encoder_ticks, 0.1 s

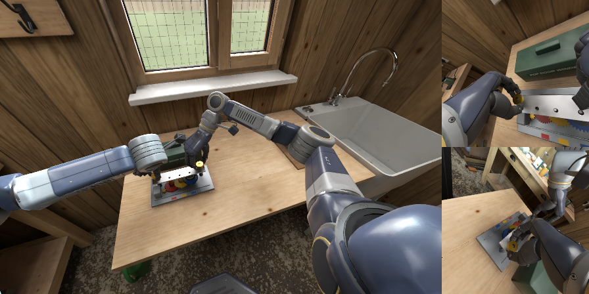R joints 28 81 -77 67 113 -87 -73, 506 -68 87, 0 1 -100, -37 93 1, 21, tips 15 28 125, 24 65 126, 6 64 126, -10 40 66, -22 39 59. L joints 24 90 -90 101 53 -100 104, 504 96 87, 1 0 -100, -87 -50 -1, 21, tips 15 -29 125, 24 -65 126, 6 -64 126, -10 -40 66, -21 -39 60. Torso joints 518. Base. Head -18 43. Camera 114 -25 543, 69 -23 -69, -31 -95 0
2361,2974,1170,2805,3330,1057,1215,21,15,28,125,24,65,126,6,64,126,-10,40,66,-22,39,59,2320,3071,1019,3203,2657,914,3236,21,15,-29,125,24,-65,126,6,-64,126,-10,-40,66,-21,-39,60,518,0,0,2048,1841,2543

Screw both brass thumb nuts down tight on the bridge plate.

2361,2975,1168,2805,3327,1055,1216,5,17,48,117,22,57,122,5,58,121,-10,40,63,-21,39,57,2317,3071,1018,3201,2659,911,3237,6,16,-38,122,23,-59,124,6,-60,123,-10,-40,64,-21,-39,58,517,0,0,2048,1841,2543
